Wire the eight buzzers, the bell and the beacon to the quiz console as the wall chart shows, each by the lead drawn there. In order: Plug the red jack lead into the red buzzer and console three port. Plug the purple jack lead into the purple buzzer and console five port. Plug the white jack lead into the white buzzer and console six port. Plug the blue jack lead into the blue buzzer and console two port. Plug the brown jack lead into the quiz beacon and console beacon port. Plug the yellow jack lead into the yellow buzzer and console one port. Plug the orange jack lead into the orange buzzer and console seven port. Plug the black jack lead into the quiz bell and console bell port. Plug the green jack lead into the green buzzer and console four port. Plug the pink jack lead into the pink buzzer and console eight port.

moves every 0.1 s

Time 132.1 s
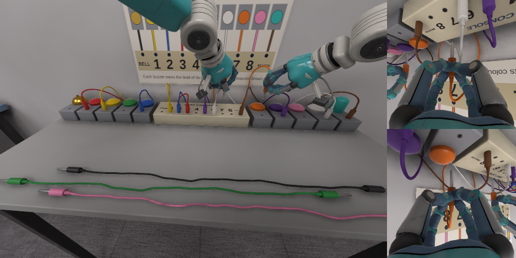C535 R559537358461565566416446503004t500497619i506500621m500515621r485500621e627475275 L524536362541570558414552498006t500505620i505500620m500486620r485500621e446465298 E500535

R499519483m501478485r522501486 L498519483m499520487r522501485
R500514487m501478485r522501486 L499515488m499520487r522501485
R500510493m501478485r522501486 L500510493m499520487r522501485
R500506496m501478485r522501486 L500505496m498520487r522501485
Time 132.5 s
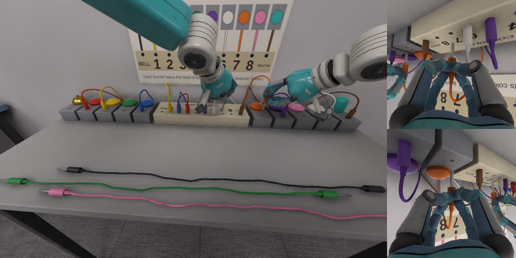C535 R559543354461565566416446503004t500497619i506500621m500515621r485500621e629481272 L524542357541570558414552498006t500505620i505500620m500486620r485500621e445470299 E500535

Rm501478485r522501486 L500501498m498520487r522501485
Rm501478485r522501486 Lm498520487r522501485
Rm501478485r522501486 Lm498520487r522501485
Rm501478485r522501486 Lm498520487r522501485
R500500499m501478485r522501486 L499499498499500500500m498520487r522501485
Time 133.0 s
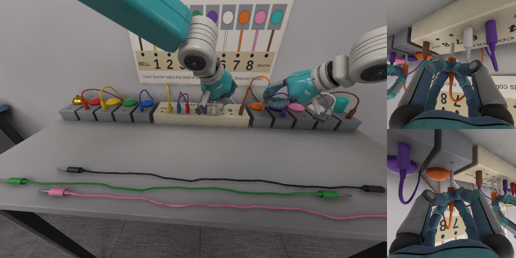C535 R559543353461565566416446503004t500497619i506500621m500515621r485500621e629482272 L524543357541570558414551498006t500505620i505500620m500486620r485500621e445470299 E500535

R501502497501500501500m501478485r522501486 L499501496497500501500m498520487r522501485e503494499
R502504496m501478485r522501486 L499502496496500501500m498520487r522501485
R502505497501500501500m501478485r522501486 L500503497m500522486r522500486
R500506499m501478485r522501486 L500504499
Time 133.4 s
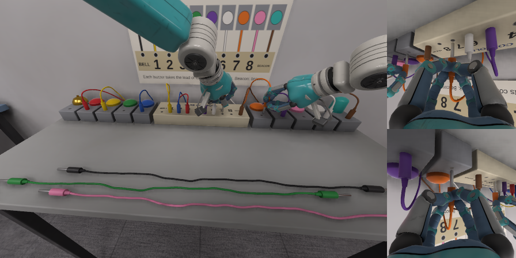C535 R559546353460563566417445502004t500497619i506500621m500515621r485500621e629484270 L523545356540573555414551496006t500505620i505500620m500486620r485500621e446469298 E500535

R498505501m501478485r522502486 L501505501
R498505501m502478485r522502486 L501505501
R500506500m502478485r522502486 L500506500
R500509499m502478485r522502486 L500509499
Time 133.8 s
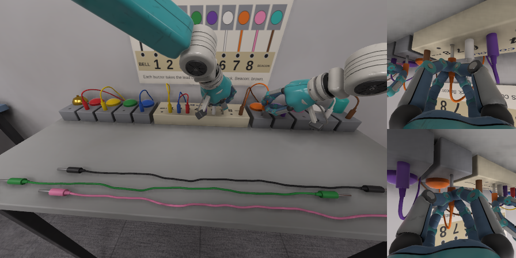C535 R559549353460563566416445502004t500497619i506500621m500515621r485500621e628486271 L524548357540573555414551496006t500505620i505500620m500486620r485500621e447472298 E500535

R500512499m502478485r522502486 L500514498t500485489i477500482m500523484r524500484
R500515499t500513490i476500481m502476483r523502484 L500516498t500483487i474500478m500526481r527500481
R500518499t500515488i473500477m502473480r526502481 L499518498499500500500t500481485i471500475m500529478r530500478
R500518499t500517486i470500473m500470477r529500477 L499517499t500480484i470500473m500530477r532500476
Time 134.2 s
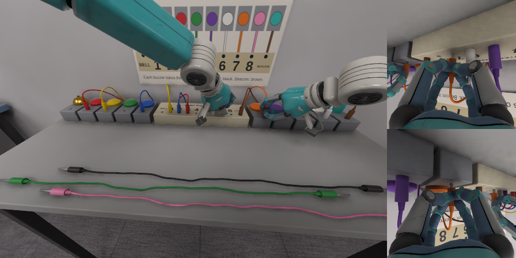C535 R559554354460562567417445501004t500497619i506500621m500515621r485500621e628491271 L524552357541572556414551497005t500504620i505500620m500486620r485500621e448476298 E500535

R500517499t500518485i469500471m500469475r531500475 L499517499
R500511499 L499514499
R500509499i469500472
R500507499 L499506498
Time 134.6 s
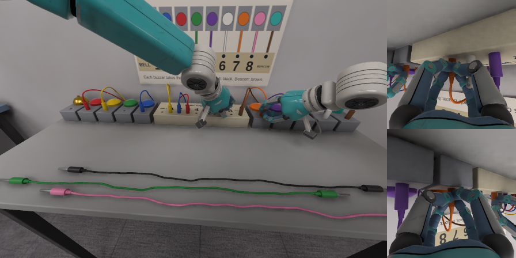C535 R559555354460562567417445501004t500498619i506500620m500515621r486500621e627492271 L524554358541572556414551497005t500504620i505500620m500486620r485500621e448478298 E500535

R500500499 L499499498
R500496499 L499496499
R500498499 L499498499
R500500499t500517487i471500474m500470477r529500477 L499500498
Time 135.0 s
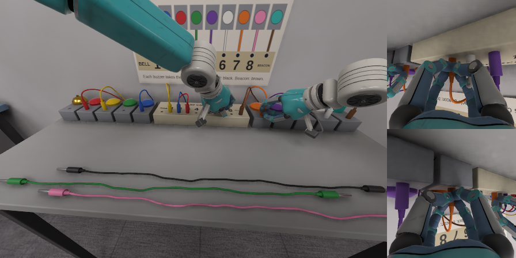C535 R559555353460563566417445502003t500498619i506500620m500515621r486500621e627491270 L524553357540573555414550496005t500504620i505500620m500486620r485500621e448477297 E500535

Rt500512492i477500483m500477485r522500485
Rt500512491i476500481m500476484r523500484
Rt500514489i473500478m500473481r526500481
Rt500517486i470500473m500470477r529500477
Rt500515488i472500476m500472479r528500479 Lt500482486i472500476m500528479r530500478
Rt500504496i485500488m500482489r517500489 Lt500493494i485500489m500518489r519500489
Rt500487502i506500499m500499499r500500499 L499501499t500510501i507500500m500500499r501500499
R500501499t500480504i517500502m500509502r491500502 Lt500519503i518500503m500490502r492500502
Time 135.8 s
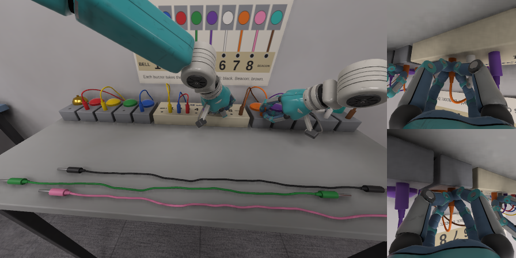C535 R559555353460563567417445502006t500495619i507500620m500515621r485500621e627491270 L524554357540573555414550496008t500507620i506500620m500486621r484500621e448477297 E500535

Rt500481504m500510502r490500502 Li518500504m500489503r491500503
R499500500i513500503m500510502r490500503 L499500499i514500503m500489503r492500502
Rt500491502i509500502m500505501r495500501 Lm500495501r495500501
Rt500492503i508500503m500501501r499500501 Lt500505501m500499500
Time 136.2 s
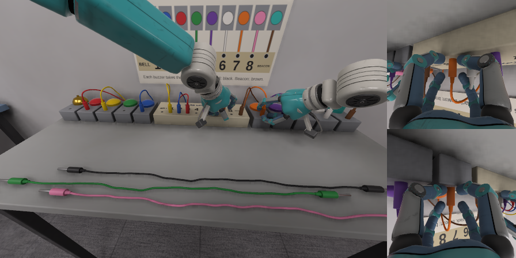C535 R559554353460563567417445502030t500481621i519500621m500525623r475500623e627491271 L524554357540573555414551496032t500520622i523500623m500475623r474500624e448478298 E500535

R502501498t500491503i508500503m500499500r501500500 L498499499t500505502m500501500
R504498495t500491504i509500503 L496495496t500506502r501500500
R507493490t500491504 L493489492m500501500r502500499e488487503
R511486483500500499500t500491503i504500501 L489482486t500504502r504500499e483482505
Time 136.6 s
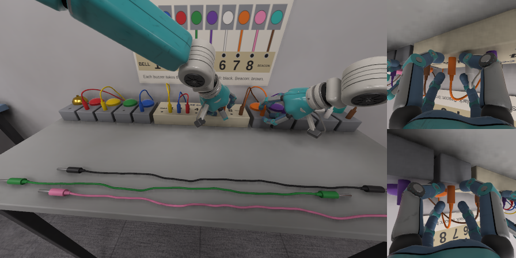C535 R560553351460563566417445502035t500476623i526500624m500524623r476500623e629490269 L523552355540573555414550496037t500525623i524500623m500476623r471500624e446475298 E500535

R512480478499499498500i498500500 L486477482499500501500t500499500r506500499e478477504
R511479478498498497500t500501499i497500499 L484477481499502503500r507500499e481474503
R510483482496496494500t500505499i497500499 L482482485498504506500
R508489486494494490500t500505498 L483490488495507510500r501500500
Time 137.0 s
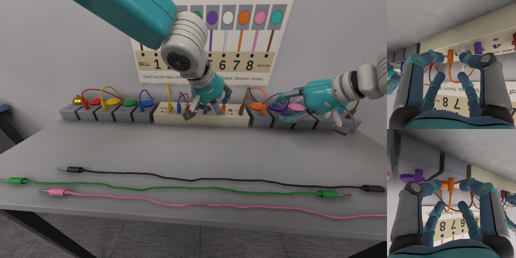C535 R565546343462567563414450501038t500473624i525500623m500524623r476500623e635480264 L516544348538576552411546498036t500525623i524500623m500476623r477500623e438464300 E500535

R506489488492492488500t500504499 L483493490494509512500t500499500
R506492488491492487500i499500500 L482496491494509513500
R505493488491492486500t500501500 L480497491494509514500
R506495487491491486500e492477509 L478498490494510514500e500492500
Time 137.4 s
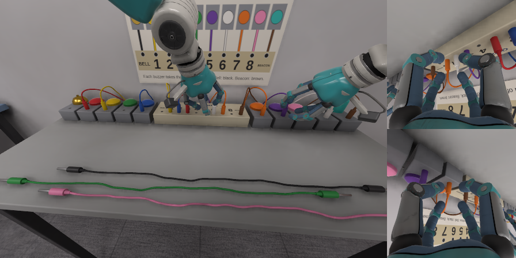C535 R568543338469581550406467496034t500476623i524500623m500524623r476500623e633468267 L508542344529587540405529507035t500524623i524500623m500476623r477500623e438455298 E500535

R508496485491491486500 L474499487493510514500e493490499
R510499482491492486500 L467501483493510514500e486490499
R511502478491492485500 L461502480494510514500e483490499
R512505475491492485500 L457505478493510514500e481490498
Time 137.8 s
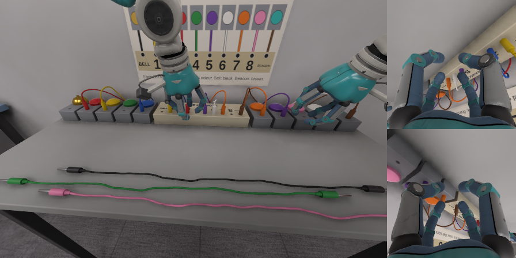C535 R573544330483592536402487487034t500476623i524500623m500524623r476500623e631460269 L494544337515595528402510519035t500524623i524500623m500476623r477500623e433450298 E500535

R513504474491492486500 L456504478493510514500
R514504474491492486500 L456504478494510514500
R514505474491491486500 L455505478494510514500
R513505474491491486500 L455505478493510514500e487493497
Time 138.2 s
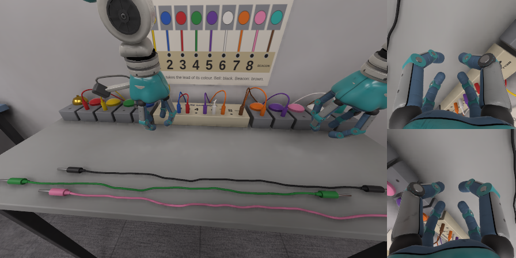C535 R579547319499597522403505474034t500476623i524500623m500524623r476500623e631458269 L474546327499598518406493534035t500524623i524500623m500476623r477500623e424447297 E500535

R513505475491492486500 L455505478493509514500
R513505474491492485500 L456505477494509514500
R513505474491492486500 L456505478494510514500
R513506474491492486500 L455505478493510514500
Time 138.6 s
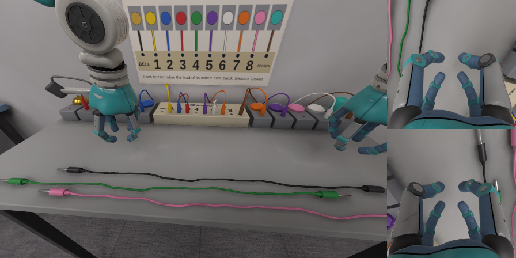C535 R585549307518598510410521461034t500476623i524500623m500524623r476500623e629458271 L455549318480598510415478548035t500524623i524500623m500476623r477500623e419444295 E500535

R513506475491492486500 L456505478493510514500e484504498
R512506477491492486500 L460506479494510514500e482510499
R510506480491492485500 L465507482494510514500e487514501
R507506484491492485500 L474507486494509514500e501514504
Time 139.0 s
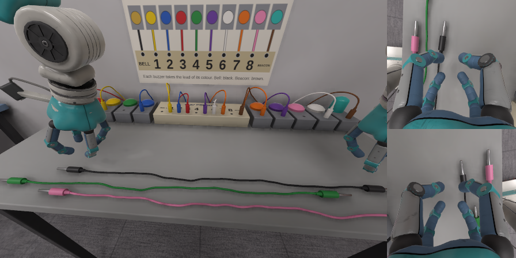C535 R591552298538593501422533447034t500476623i524500623m500524623r476500623e626459275 L437552309462592505429467563035t500524623i524500623m500476623r477500623e412447295 E500535

R505508488491492486500 L482507490494509514500e508511505
R504509492492493488500 L488508493495508512500e507515505
R503508494494494491500 L491508495496507509500e502517504
R501505495497497495500 L493506496497504506500
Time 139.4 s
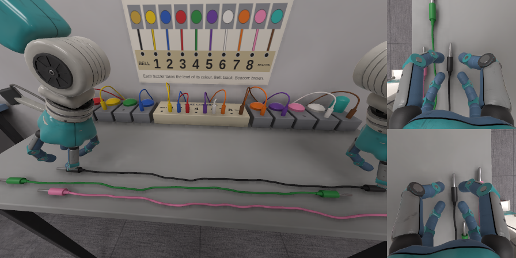C535 R594555294554584496435539435034t500476623i524500623m500524623r476500623e619463282 L430556306447585504444462573035t500524623i524500623m500476623r477500623e414453296 E500535

R501504496499499497500 L496503497499502503500
L498501498
hold
hold
